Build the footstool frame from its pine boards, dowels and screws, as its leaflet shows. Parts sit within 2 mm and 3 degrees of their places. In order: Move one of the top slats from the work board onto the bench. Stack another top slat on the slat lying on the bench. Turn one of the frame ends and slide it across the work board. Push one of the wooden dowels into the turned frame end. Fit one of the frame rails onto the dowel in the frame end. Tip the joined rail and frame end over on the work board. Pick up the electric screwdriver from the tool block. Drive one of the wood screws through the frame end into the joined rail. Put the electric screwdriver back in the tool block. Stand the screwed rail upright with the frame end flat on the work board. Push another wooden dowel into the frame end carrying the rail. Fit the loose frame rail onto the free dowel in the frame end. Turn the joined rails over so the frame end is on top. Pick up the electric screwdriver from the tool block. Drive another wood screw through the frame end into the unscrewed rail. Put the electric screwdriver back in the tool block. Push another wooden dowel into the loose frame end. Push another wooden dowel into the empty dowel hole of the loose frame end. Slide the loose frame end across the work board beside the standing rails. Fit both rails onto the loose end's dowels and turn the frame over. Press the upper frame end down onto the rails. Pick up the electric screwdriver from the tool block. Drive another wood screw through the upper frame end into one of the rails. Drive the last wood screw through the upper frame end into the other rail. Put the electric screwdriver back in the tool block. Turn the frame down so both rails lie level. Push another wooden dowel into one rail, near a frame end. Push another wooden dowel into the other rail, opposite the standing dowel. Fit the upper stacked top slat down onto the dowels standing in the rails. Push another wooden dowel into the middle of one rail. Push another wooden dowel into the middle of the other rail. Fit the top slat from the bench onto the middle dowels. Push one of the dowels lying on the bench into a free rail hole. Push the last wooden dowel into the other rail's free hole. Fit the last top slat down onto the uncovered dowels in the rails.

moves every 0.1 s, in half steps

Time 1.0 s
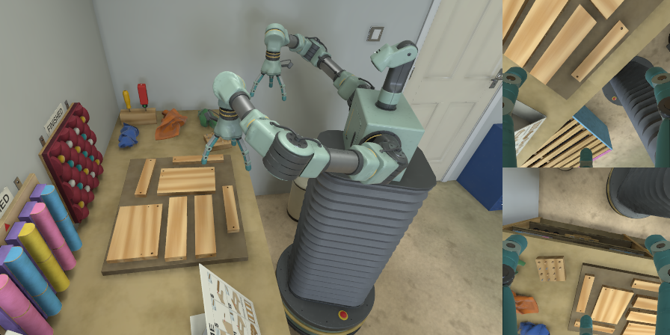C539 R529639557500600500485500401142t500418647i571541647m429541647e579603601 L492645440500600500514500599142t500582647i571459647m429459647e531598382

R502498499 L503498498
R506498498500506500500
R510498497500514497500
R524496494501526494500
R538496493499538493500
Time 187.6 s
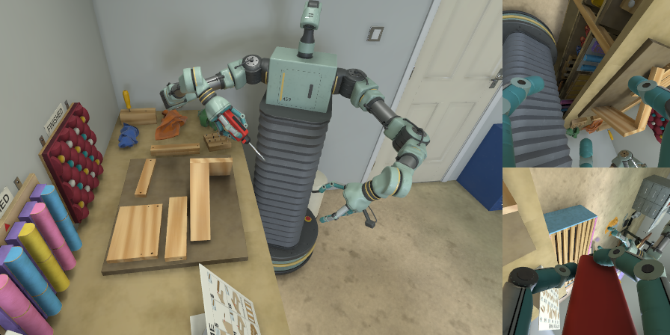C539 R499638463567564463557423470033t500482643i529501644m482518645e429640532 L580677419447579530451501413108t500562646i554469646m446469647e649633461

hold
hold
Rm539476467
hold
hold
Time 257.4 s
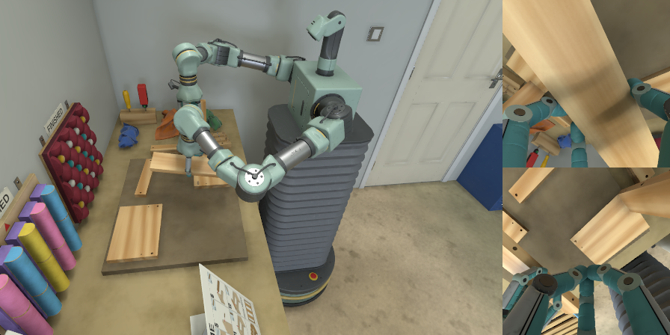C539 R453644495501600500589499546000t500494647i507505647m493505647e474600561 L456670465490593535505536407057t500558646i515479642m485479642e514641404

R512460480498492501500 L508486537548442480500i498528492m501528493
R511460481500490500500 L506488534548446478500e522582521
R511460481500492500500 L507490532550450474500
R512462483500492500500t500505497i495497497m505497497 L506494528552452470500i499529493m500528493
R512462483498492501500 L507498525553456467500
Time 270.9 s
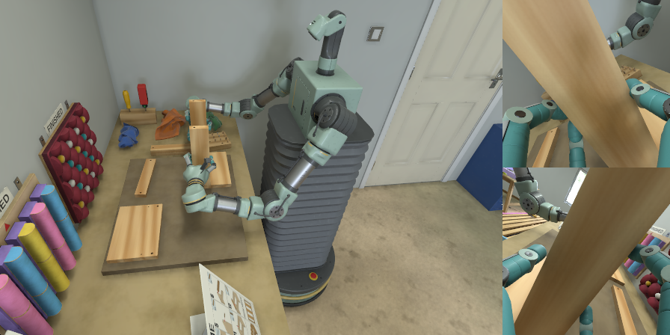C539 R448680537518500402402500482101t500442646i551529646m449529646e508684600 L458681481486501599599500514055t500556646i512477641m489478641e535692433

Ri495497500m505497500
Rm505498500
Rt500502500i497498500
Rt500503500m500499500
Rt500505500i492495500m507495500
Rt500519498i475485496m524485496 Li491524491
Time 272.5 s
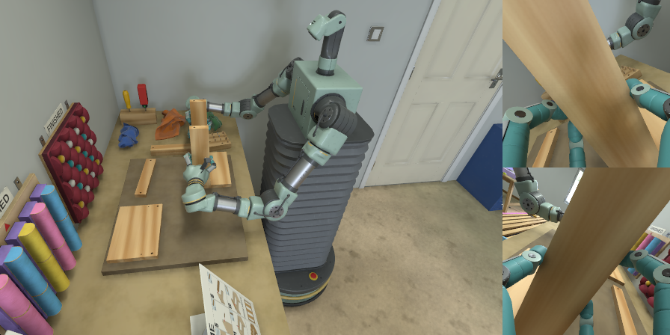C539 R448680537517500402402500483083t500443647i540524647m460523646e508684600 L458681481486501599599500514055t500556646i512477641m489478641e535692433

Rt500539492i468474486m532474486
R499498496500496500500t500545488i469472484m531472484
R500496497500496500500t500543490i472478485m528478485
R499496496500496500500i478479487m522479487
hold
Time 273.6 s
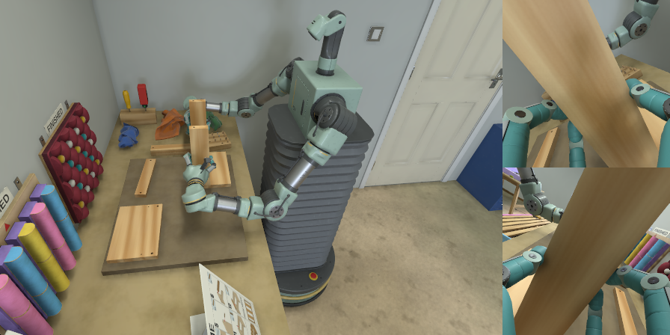C539 R448680536521500402402500479056t500444646i514522641m486522641e506682600 L457681481486501599599500514055t500556646i512477641m489477641e535692434

R504458499 L504460499
R504436499498500504500 L504436499501500507500
R504428499497500512500 L504426499498500514500i490522491
R506430501494500528500i493478492m508477491 L506428498496500528500
R508438501492500542500i498477494m504477493 L506436498493500543500e481486495
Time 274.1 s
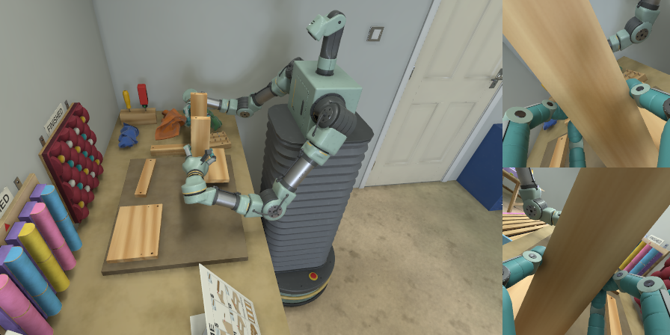C539 R448669536521500402403492479052t500444646i507522639m492522640e505681600 L457670481485502599599508515055t500556646i512477641m489477641e533690433

R510448503490500553500 L509450498492502555500e486488495
R511458501491500560500 L510458500491502560500
R512468503489500561500i499476494m504476492 L510470500489502561500
R514478502489500564500 L512478499491500563500
R515486503488500563500 L513486500491500563500
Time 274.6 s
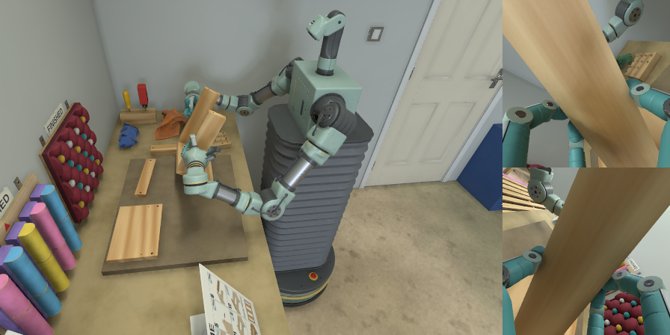C539 R449661536521502402415451481052t500443646i507522639m491522640e505680602 L459662482485503599585551512055t500556646i511477641m489477641e532689431

R515490503489500564500i500476495m504475493e504502502 L514488499491500563500
R515492503488500563500e504504502 L514490499489500561500
R517492502489500564500i501475495m503475493e504504502 L514490499489500561500
R517494502489500564500 L514492499489500561500
R517494502489500564500 L516492501491500563500
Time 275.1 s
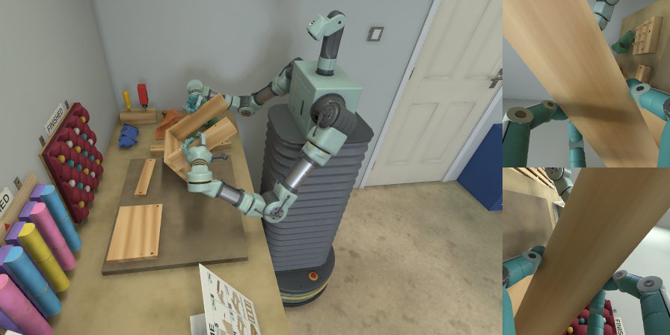C539 R452660537519503402448415487052t500443646i507522639m491522640e507681603 L461661482483503598552585506055t500556646i511478641m489478641e534690429

R518494504491500563500i502475495 L518492501491502563500
R518496504491500563500 L518494501489500564500e509504495
R518496504489500564500i503474496m502474493 L518494501489500564500e508504497
R520498502489500564500 L518494501489500564500e510506497
R520498502489500564500 L518496501491500563500e511504494
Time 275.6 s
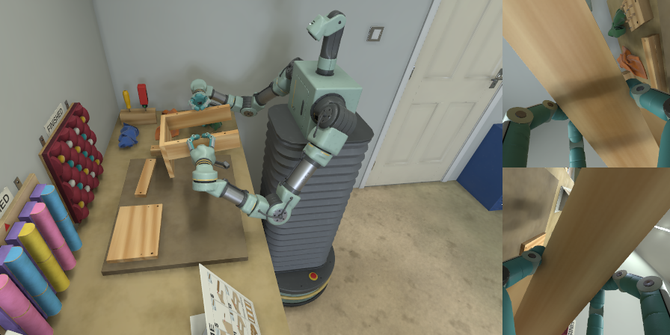C539 R455660537518504402488401494052t500443646i507521640m491521640e511683605 L464660483482503598512599499055t500556646i511478641m488478641e537691428

R520498502490500566500i505474496 L518496501489500564500e511504494
R518500504490500566500 L518498501489500564500e514504495
R517502502490500566500 L518498501489500564500e511504494
R517504502489500564500 L520500500489502564500e514504495
R517504502489500564500i506473496m501474493 L520502500489502564500
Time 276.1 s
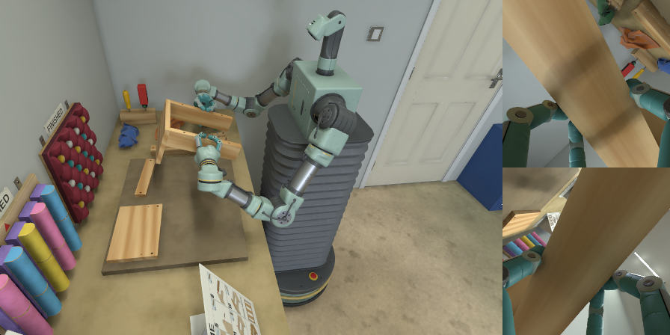C539 R459661538516504401539408503052t500443646i507521640m491521640e514685607 L467661483480503598461591490055t500557646i511478641m489478641e541693427

R518504504489500564500 L518502501489500564500
R518504504490502566500 L518502501489500564500
R517506502490502566500t500543490i507473496m500474493e516510501 L518504501489500564500
R515506503490500566500e513510497 L518504501489500564500
R514510502490500566500i508472497 L518508501489500564500
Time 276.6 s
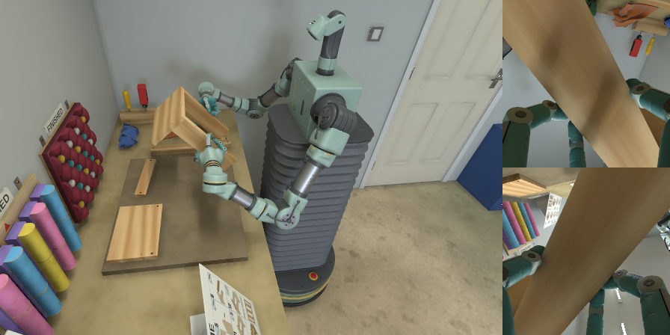C539 R462663538514503401577437509052t500442646i508521640m491521640e519687608 L471662484479501598423562483055t500556646i511478641m489478641e545694426

R512514503490500566500 L516512501489500564500
R511522501487502565500i509472497m499473494 L516520501489502564500
R511530501489502564500 L516530501489502564500
R510542503489502561500 L514542499489500561500e520510502
R508550501491502557500 L512550499490500556500e522512506
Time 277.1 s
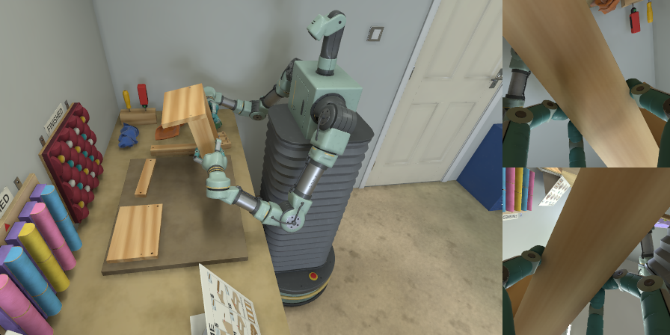C539 R464669539513501401597480513052t500443646i508521640m491521640e523689608 L473668484480500598404518480055t500556646i511477641m489478641e550696425

R506556501492502542500i510471497m498473494 L510554500492500539500
R504554502495502526500 L507554499496500524500
R503546500 L504546499
R503536500i510471497m497472494 L504538499
R503528500 L503528498
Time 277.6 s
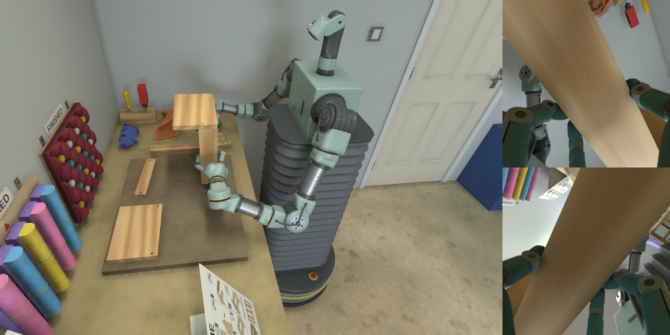C539 R465681539513500401599500513053t500443646i508521640m491521640e526691608 L474680484479499598402499479055t500556646i511477641m489478640e555698426

R503522500 L503524498
R503512500 L503514498
Ri511471498m496471494
R501498502 Li490523490
hold
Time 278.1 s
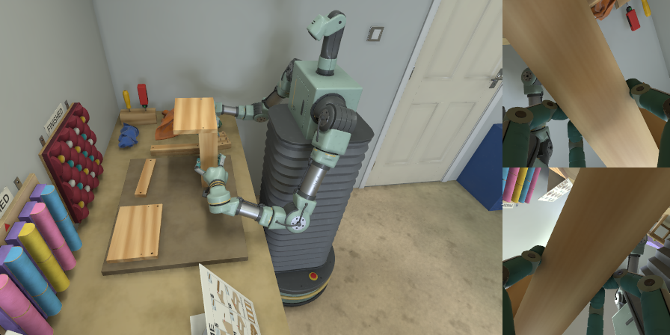C539 R465684539513500401599500513053t500443646i509521640m491521640e526692608 L474683484480499598402499480055t500556646i511477641m489478640e555699426

hold
hold
R502492499 L505492496
R502492496 L505490494497500500500
R504494492497502500500 L505488491
R504496489496502501500 L505490486497500500500
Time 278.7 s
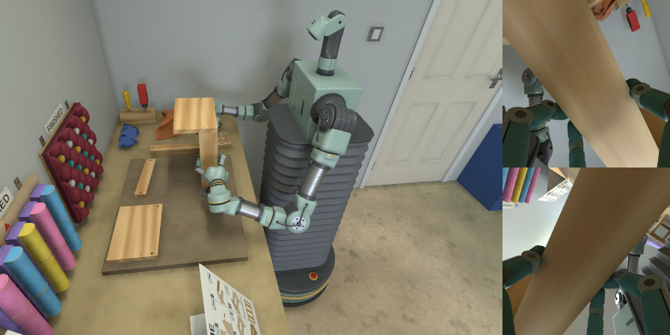C539 R465684538513500401599499513053t500443646i509521640m491521640e526692608 L474683483479500598402499479055t500556646i511478641m489478640e555698425

R505500486494502499500 L506492485497500500500
R503500485 L505494484494500499500
R505504486496502501500 L506494485
R504502489496502501500 L506496488
R504502495e501508484 L504498492
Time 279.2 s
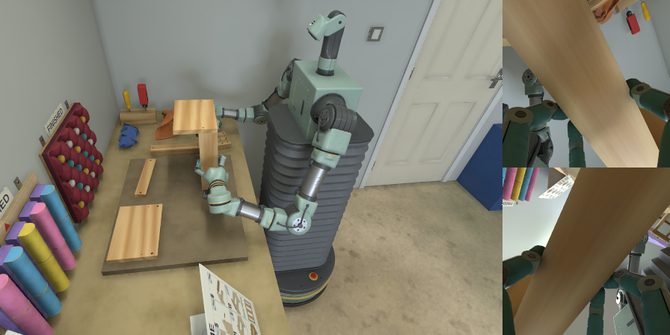C539 R465686535513496401599499513053t500443646i509521640m491521640e527693605 L475682481479503598402499479055t500556646i511478641m489478640e556697423

R503502498 L504500495
R502502499 L503502498
R503502500 L504502499
R503500500
hold
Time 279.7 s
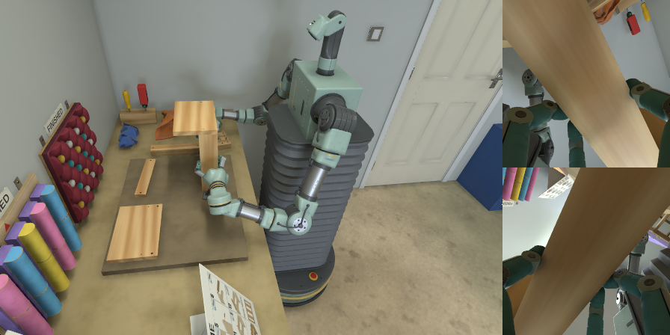C539 R465687535513496401599499513053t500443646i509521640m491521640e527694604 L475683480479503598402499479055t500556646i511477641m489478640e556697422

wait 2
Rt500533494i505482498m497478496 L502498499498500501500t500467494i490516492m509514493
R501498502t500511500i500497500m500493499 Lt500489499i497506498m503505498
Rt500499500i501501500m499501500 Lt500501500i501500500m499500500
Rt500498500i502501500m498501500 Lt500503500i502500500m498500500
Rt500497500i504501501m497501500 L503498498t500503500i503499500m497499500
Rt500497500i505501501m496501500 Lt500503500i504499500m496499500
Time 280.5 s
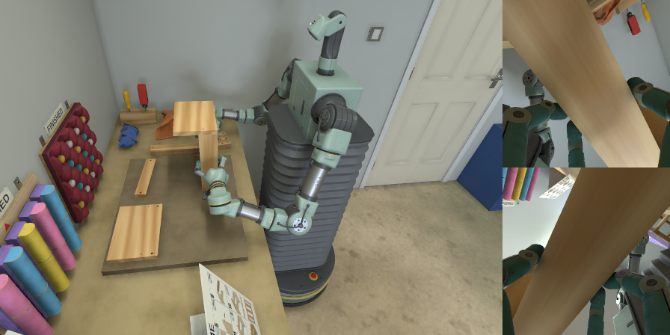C539 R465687535513496401599500513058t500439646i510523640m489523640e527694604 L475683480479503598402499479060t500560646i513476641m488476640e556697422

Rt500493500i522509504m477506504 Lt500506500i522494504m478491504
Rt500495500i533508505m467508505 Lt500505501i530494505m472494506
Rt500500501i528503505m473505505 Lt500500501i525496505m474498505
Rt500505500m484500502 Lt500495501i515501502
Rt500507501i507497501m494498501 Lt500493500m492503500
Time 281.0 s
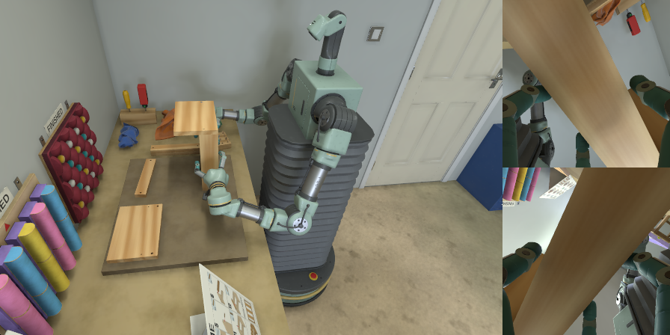C539 R465687535512496401599500512094t500436647i542528646m459529646e528694604 L475684480479503598402499479092t500563647i541471647m459472646e556697422

Rt500507500i503498500m497498500 L503498500t500493500i503503500m496502500
R502498499t500507500m498499500 Lt500493500
R502500499t500507500 Lt500494500
Ri496497500m504497500 Lt500491499i491507499m509506499
Rt500515499i483489497m518488497 Lt500483498i480514496m521513496
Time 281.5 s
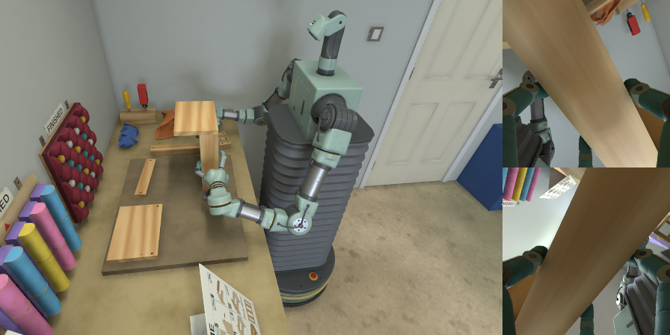C539 R465687535512496401599500512090t500444647i544527647m456527646e527694604 L475684480479503598402499479089t500556647i543473646m456473646e556697422

Rt500524497i471481492m530481492 Lt500475497i470519492m530519492
Rt500526496i472481492m529481492 L501498502t500481498i482515496m517514496
Rt500519498i489487497m510488497 Lt500486499i494510499m505509499
Rt500514499i507491501m493491501 Lt500490500i506507501m494506501
Rt500511499i514493502m486493502 Lt500492500i510505501m491505501
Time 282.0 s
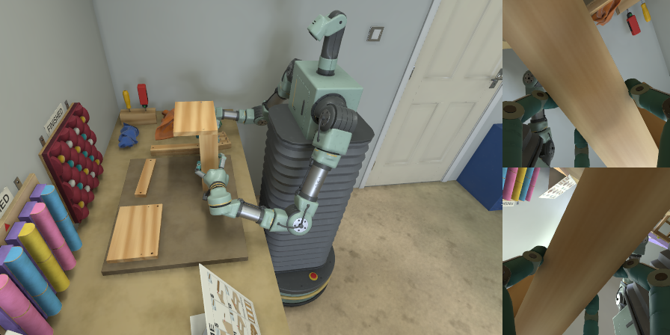C539 R465687535513496401599500513068t500444647i526524644m474524644e527694604 L475684480479503598402499480071t500556646i528475645m472476645e556697422

Rt500508500i515494502m485495502 Lt500494500i511505501m490504501
Rt500507500i513496501m488496501 Lt500495500i511504501m490503501
Rt500506500i508497500m492497500 Lt500496500i506502501m494501501
Rt500505500i505498500m495498500 Lt500497501i504500501m496500501
Rt500504500m496498500 Lt500498500
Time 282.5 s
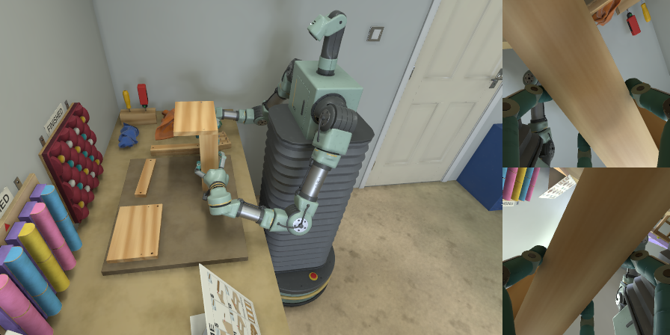C539 R465687535513496401599500513085t500443646i541525646m460525646e527694604 L475684480479503598402499479084t500557647i539474647m461474646e556697422

Rt500503500i501499500m499499500 Li503501500m497500500
Ri501499500m499499500
Ri501499500 Lt500499500i502501500
Rt500499501i506502501m494502501 L503498500i500501500m500501500
Rt500491501i515507501m485507501 Lt500501500i499500500m501500500
Rt500486500i519510500m480510500 Lt500502500i501499500m499499500
Ri516508499 Lt500504500i503498500m498498500
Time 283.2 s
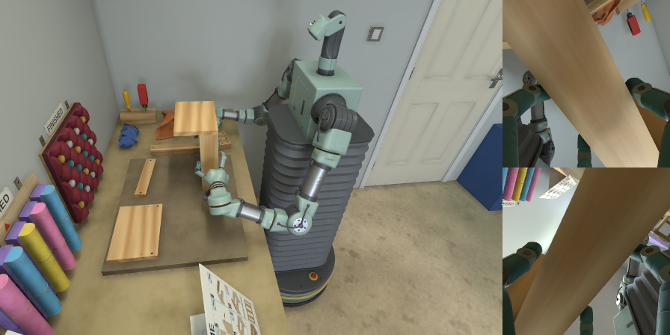C539 R465687535512496401599500512116t500432647i556533647m444533647e527694604 L475684480479503598402499479088t500559646i541473647m459473646e556697422

Ri509505499m491505499 Lt500505500i504498500m496498500
Lt500511500i514494500m486493500
Lt500515500i520491500m480491500
Rm499500500 Lt500510500i517493500
Lt500503500m490496500
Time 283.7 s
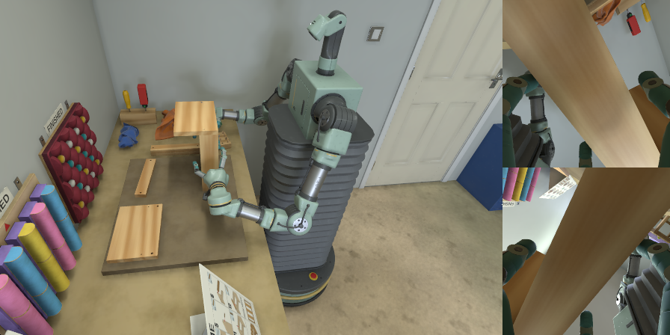C539 R465687535512496401599500512127t500428647i562536647m438536646e527694604 L475684480479503598402499479127t500574646i560464647m440464647e556697422

hold
hold
hold
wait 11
R502498503
R501498517 L502498496
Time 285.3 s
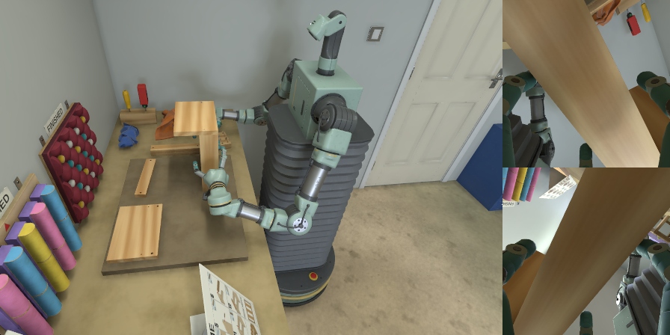C539 R465687535512496401599500512127t500428646i562536647m438536646e527694604 L475684480479503598402499479128t500572646i562464647m438463647e556697422

R499498534 L504498492
R496498551 L505496486
R495498559 L506496485
R495498562503500500500 L507496482
R495492562507498502500 L507496479
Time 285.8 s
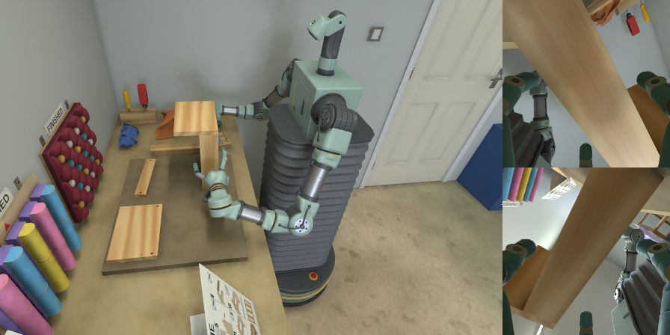C539 R464688547512497401599500512127t500428646i562536647m438536646e527691610 L475684477479503598402499479128t500572646i562464647m438463647e557696420

R497472558520498502500 L506496478
R500444553532500505500e487454555 L506498478
R507402542551500506500e482436568 L507498479
R513370533562500508500e465414573 L508496478
R519348521571500510500e441386574 L508496478
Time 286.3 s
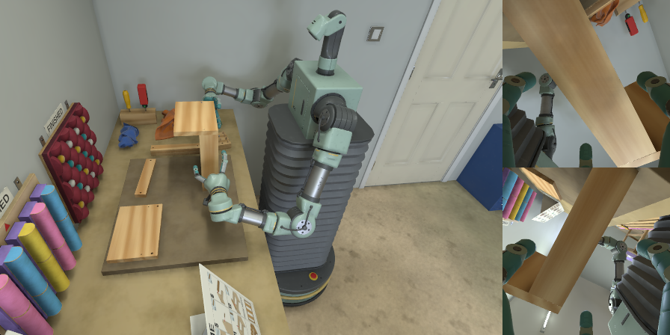C539 R464671557512529405599500513127t500428646i562536647m438536646e524679624 L476683472479503598402499479128t500572646i562464647m438463647e558695418

R522346508574500511500e421366561 L507498477
R523358497573500509500e409364536 L507498479
R522372493567500508500e405364511 L505498481
R523388487563500507500 L504496482
R522398486562500508500 L505496481e496496495
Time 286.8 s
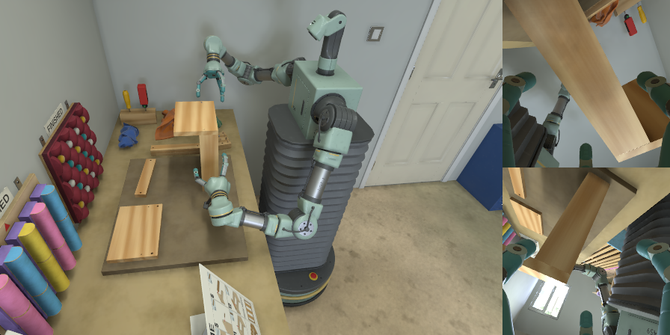C539 R468646558509571430599500513127t500428646i562536647m438536646e505650631 L477684469479503598402499479128t500572646i562464647m438463647e559694415

R524406482562500508500 L507496479
R524412479563500509500 L507496479
R524418476566500510500 L507498479
R523432474566500510500 L507496479
R522446476563500509500e468338439 L508498481
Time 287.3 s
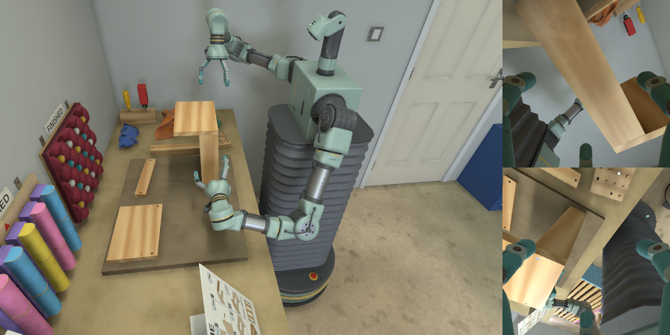C539 R473628554503597477599500512127t500428646i562536647m438536646e490616622 L478683464479503598402499479128t500572646i562464647m438463647e560693413

R517466482552500508500e484370449 L506496485
R513480490539500505500e495400461 L504498489
R508492497522500503500e498448478 L502496493
hold
hold
